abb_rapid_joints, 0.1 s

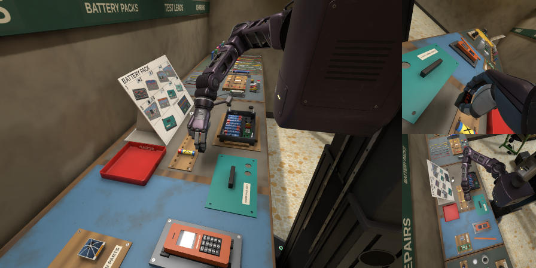R joints 75 66 -113 129 79 -29 -29, 307 -117 884, 1 5 -100, 7 100 5, 23, tips 12 21 104, 20 56 105, 5 57 105, -8 34 48, -18 35 43. Torso joints 715. Base. Camera 188 398 1266, 20 -82 -54, -97 -23 -1
MoveAbsJ [75.0,65.7,-113.5,129.0,79.3,-29.3,-29.0], vmax, fine, tool0;
g_MoveTo 22.6;
Set_thumb [11.8,21.3,104.4];
Set_index [19.8,56.4,105.4];
Set_middle [4.5,56.6,104.8];
Set_ring [-8.1,34.2,47.7];
Set_little [-18.3,34.5,43.4];
Set_torso [714.7];
Set_base [0.0,0.0,0.0];

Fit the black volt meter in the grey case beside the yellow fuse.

MoveAbsJ [74.8,79.0,-115.4,130.0,93.5,-31.0,-51.9], vmax, fine, tool0;
g_MoveTo 7.8;
Set_thumb [13.6,42.1,97.5];
Set_index [18.4,45.4,102.4];
Set_middle [4.3,47.0,101.1];
Set_ring [-8.2,34.1,47.6];
Set_little [-18.2,35.3,42.6];
Set_base [0.0,-0.1,0.0];
